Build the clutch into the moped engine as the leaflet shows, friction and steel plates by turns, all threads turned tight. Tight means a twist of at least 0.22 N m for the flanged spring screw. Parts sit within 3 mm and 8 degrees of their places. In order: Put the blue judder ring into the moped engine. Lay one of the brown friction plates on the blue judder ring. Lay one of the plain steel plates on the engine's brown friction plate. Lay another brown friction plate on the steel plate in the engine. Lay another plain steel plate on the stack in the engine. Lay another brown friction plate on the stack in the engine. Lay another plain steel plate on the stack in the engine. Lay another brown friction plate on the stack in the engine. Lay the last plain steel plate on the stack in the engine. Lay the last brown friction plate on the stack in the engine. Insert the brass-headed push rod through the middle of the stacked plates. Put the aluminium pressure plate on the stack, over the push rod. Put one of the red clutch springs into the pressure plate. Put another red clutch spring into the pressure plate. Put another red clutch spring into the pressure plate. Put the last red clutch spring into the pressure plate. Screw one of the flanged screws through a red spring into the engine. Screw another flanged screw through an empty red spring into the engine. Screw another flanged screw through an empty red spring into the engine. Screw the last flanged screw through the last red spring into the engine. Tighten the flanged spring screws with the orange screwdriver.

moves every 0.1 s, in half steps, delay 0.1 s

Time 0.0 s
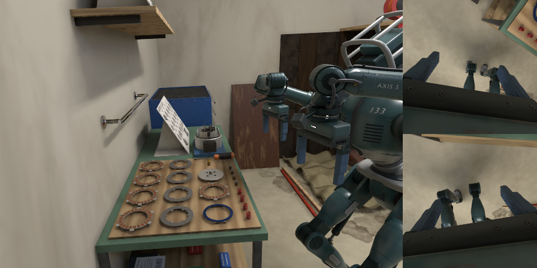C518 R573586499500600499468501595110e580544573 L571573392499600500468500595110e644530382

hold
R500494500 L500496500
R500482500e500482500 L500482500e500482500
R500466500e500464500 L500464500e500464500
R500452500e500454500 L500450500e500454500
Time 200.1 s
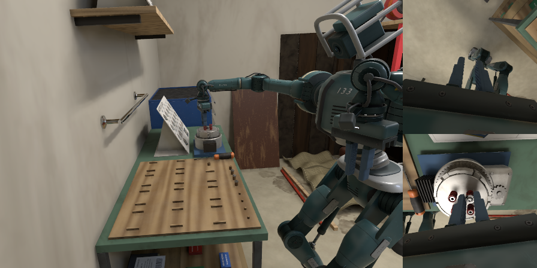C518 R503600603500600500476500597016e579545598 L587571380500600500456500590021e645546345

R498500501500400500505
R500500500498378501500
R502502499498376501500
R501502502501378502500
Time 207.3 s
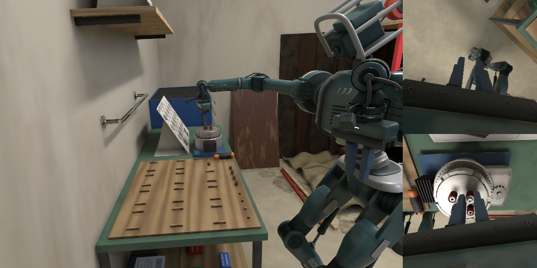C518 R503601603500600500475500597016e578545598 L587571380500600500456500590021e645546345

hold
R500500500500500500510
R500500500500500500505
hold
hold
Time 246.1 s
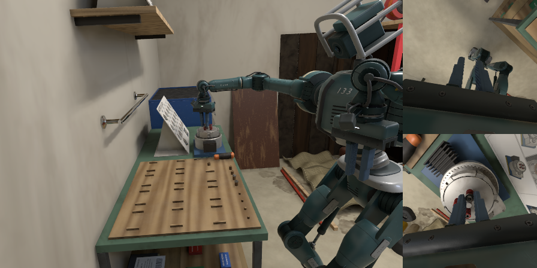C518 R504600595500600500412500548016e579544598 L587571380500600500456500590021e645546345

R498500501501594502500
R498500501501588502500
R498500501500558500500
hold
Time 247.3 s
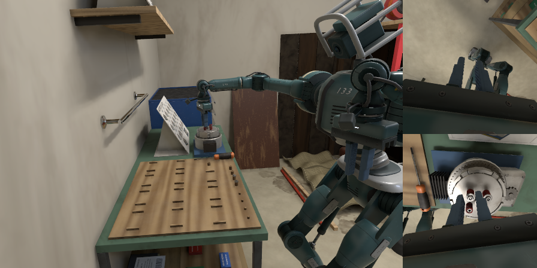C518 R504598594500600500466500594022e579544598 L587571380500600500456500590021e645546345

R517490445500402500500
R519500439500388500500
R519500439498388501500e504492502
R519500439497388499500e500496500
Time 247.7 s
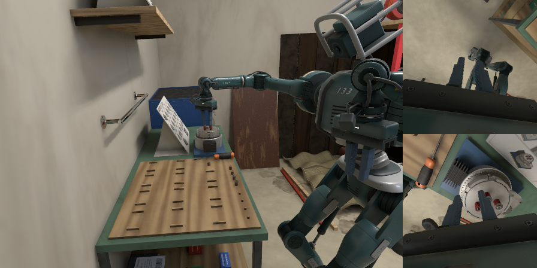C518 R507595583500600500417500556032e581543599 L587571380500600500456500590021e645546345

R519502439499386498500e499498498
R519508439500386500500
R517508440498386501500
R519510439499386498500
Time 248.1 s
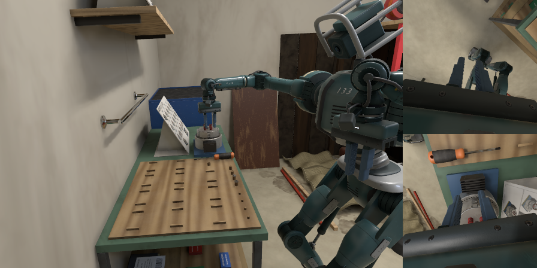C518 R511595569500600500403500475032e581543599 L587571380500600500456500590021e645546345

R519512439499388498500
R517514440500388500500
R518516442498386501500e486498490
R518516442497386499500e485494488
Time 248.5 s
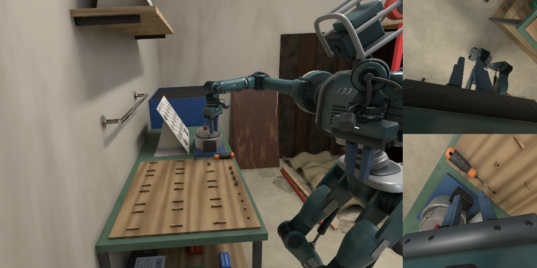C518 R515598557500600501453501412032e578544598 L587571380500600500456500590021e645546345

R518518442499386498500
R516520443499388498500
R516520443497388499500
R518520442498386501500
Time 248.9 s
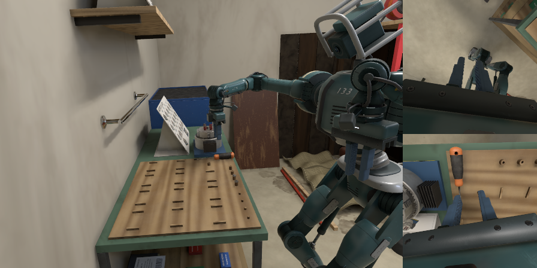C518 R519602544500600501535501406032e574544594 L587571380500600500456500590021e645546345

R518520442498386501500
R518522442499386498500e476500477
R516522443499386498500
R515520441498386501500
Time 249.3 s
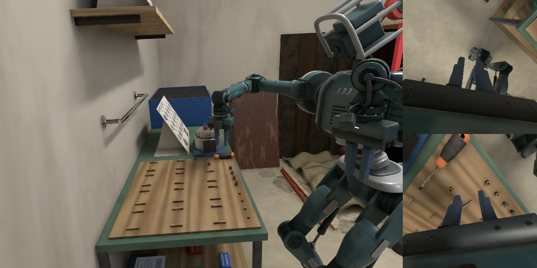C518 R523606532500600501593500463032e570545590 L587571380500600500456500590021e645547345

R516520443498388501500
R518520442499388498500
R518520442499386498500e473506467
R516520443499386498500e472502463 Le502498499
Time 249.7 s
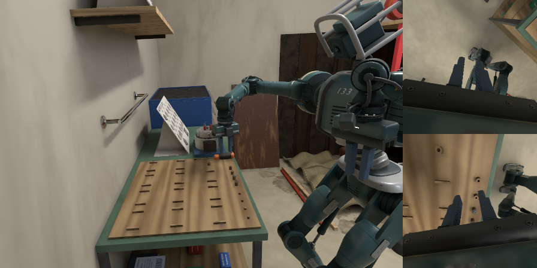C518 R527611517500600500584500554032e562547582 L587571380500600500456500590021e646546345

R516522443498388501500e474504462
R518522442500388500500e474508457
R516520443499394498500
R516528453499430498500
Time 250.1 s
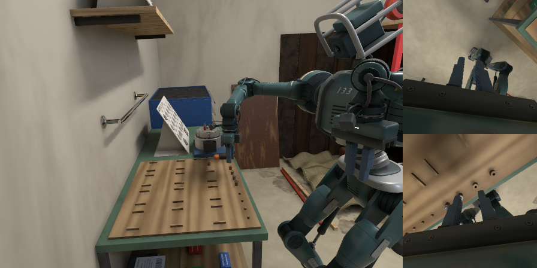C518 R530616505500600501517499599032e557548573 L587571380500600500456500590021e645547345

R511532465498472501500
R506522480498494501500
R501506494500500500500
R500500500
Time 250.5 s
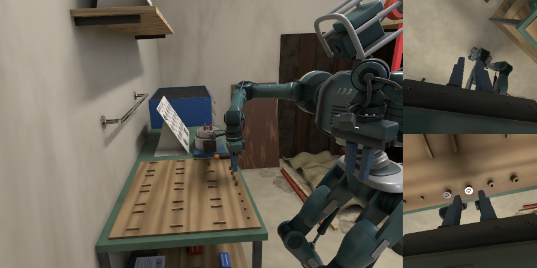C518 R532621499500600500495500600032e555551569 L587571380500600500456500590021e645547345

hold
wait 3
R500502500
hold
hold
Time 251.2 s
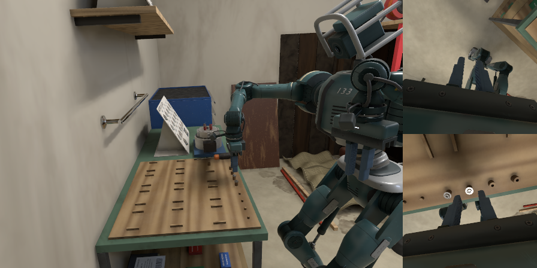C518 R532621499500600500495500600032e555551569 L587571380500600500456500590021e645547345

hold
R499518498
R499538498
R499540498
R500530500
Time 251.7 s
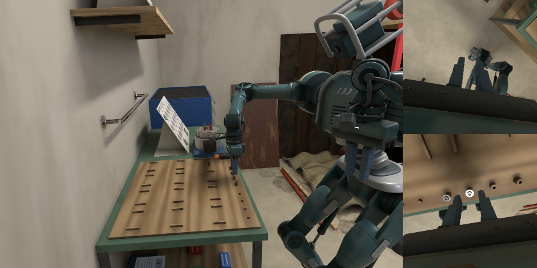C518 R532626498500600500495500600032e554554568 L587571380500600500456500590021e645547345

R500516500
hold
hold
hold
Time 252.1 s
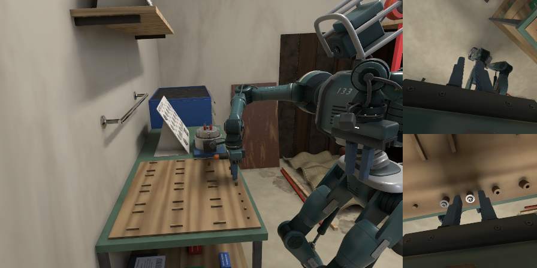C518 R532629498500600500495500600032e554555568 L587571380500600500456500590021e645547345

R500500500500500500478
hold
hold
hold
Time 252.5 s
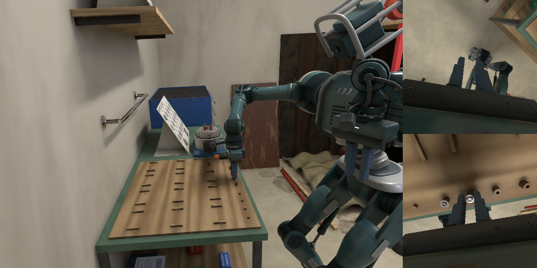C518 R532629498500600500495500600016e554555568 L587571380500600500456500590021e645547345

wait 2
R500492500
R500476500
R499458503
R499444506
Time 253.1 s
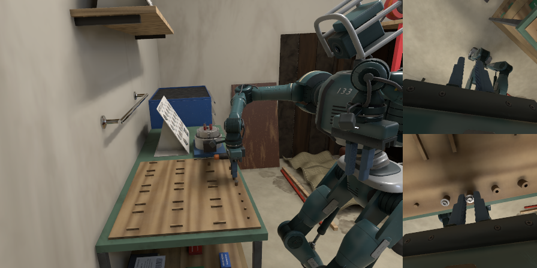C518 R532626498500600500495500600016e555553568 L587571380500600500456500590021e645547345

R495432522500502500500
R490422548500504500500
R484426580499506498500
R478440605499506498500e553470578
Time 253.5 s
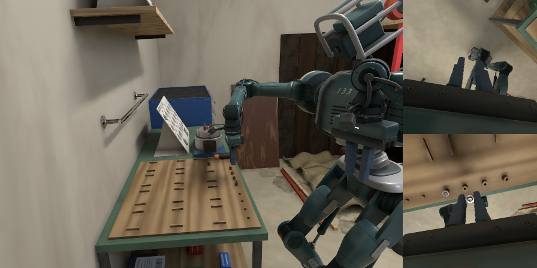C518 R531611505499600500497500600016e560546578 L587571380500600500456500590021e645547345

R475452619500508500500
R475456623503508501500
R475460623502508499500
R474460622500510500500
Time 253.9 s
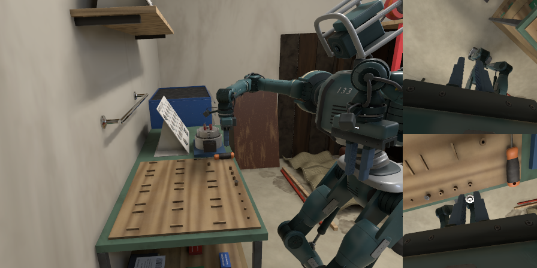C518 R526600531500600500503500600016e573543593 L587571380500600500456500590021e645546345

R473462625500510500500
R474468626502508499500
R473478627502508499500
R473488627503508501500e534498521
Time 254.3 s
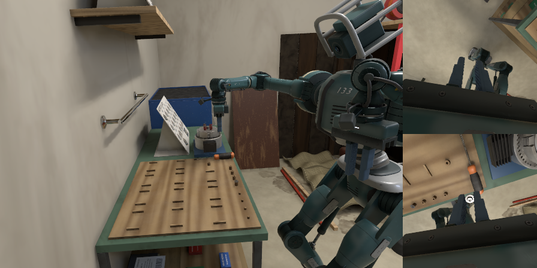C518 R520593558501600499510501600016e583544601 L587571380500600500456500590021e645546345

R473494627501508502500e527498516
R474498629501510502500e519502512
R475502623500508500500e508502505
R475504612502504499500
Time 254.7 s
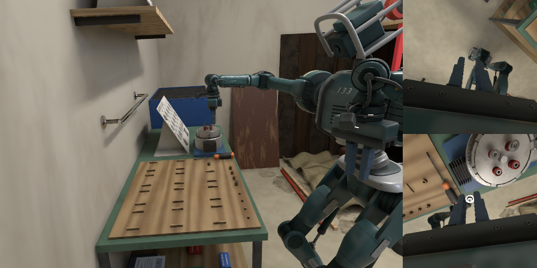C518 R515591585500600499516501599016e588544604 L587571380500600500456500590021e645546345

R479506588503502501500
R486512561
R492514536
R495508515
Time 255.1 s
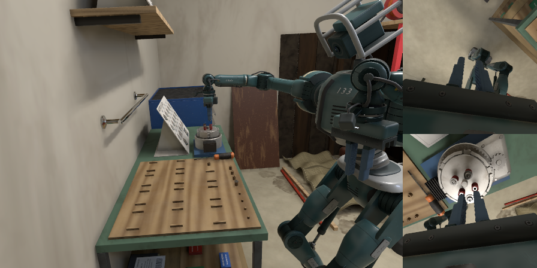C518 R511593601500600499517501598016e587544603 L587571380500600500456500590021e645546345

hold
hold
hold
hold
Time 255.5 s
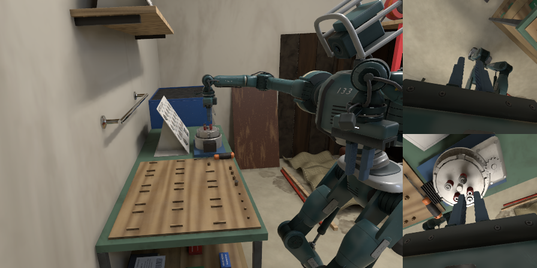C518 R511594603500600500517500598016e586544603 L587571380500600500456500590021e645546345

hold
R502504499
R504506500
R504508500
R503510501
R502510499
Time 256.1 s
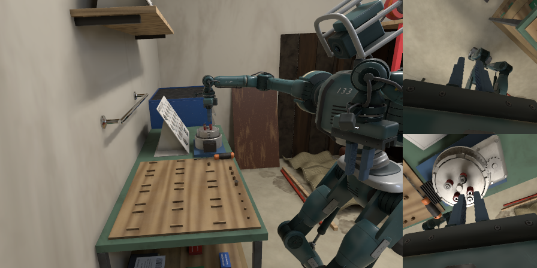C518 R511595603500600500517500598016e587545603 L587571380500600500456500590021e645546345

R500510500
R500510500
R500510500
R500508500
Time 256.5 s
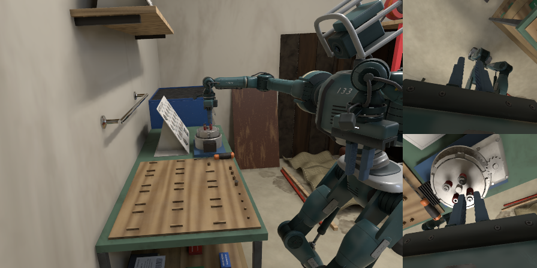C518 R511597603500600500517500598016e587545603 L587571380500600500456500590021e645546345

R500508500
R500510500
R500510500
R500506500
